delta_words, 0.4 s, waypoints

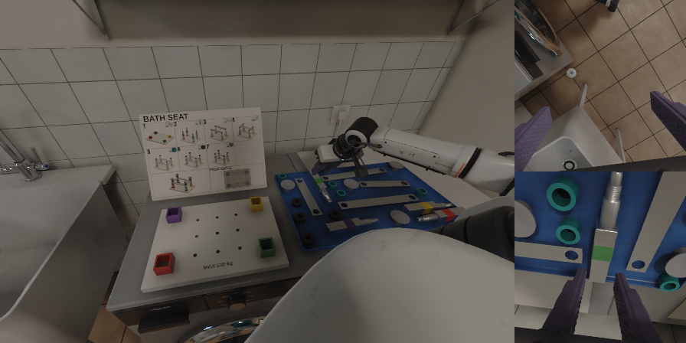R 234 444 593, -10 85 52, -98 -1 -18, 36. L -404 236 -28, 0 100 0, -27 0 -96, 128. Base. Head -46 37. Camera 521, 0 60 80, 100 0 0

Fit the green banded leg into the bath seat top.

R right 1 down 53 near 1 tipaway 0 B500500500
